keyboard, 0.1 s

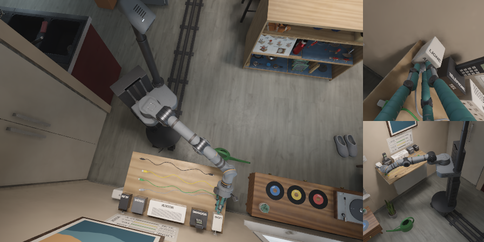R 173 1318 -254, -19 52 -83, -11 -85 -51, 18. Base. Camera 1368, -5 96 26, 100 6 0

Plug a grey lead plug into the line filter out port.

> s1 z15
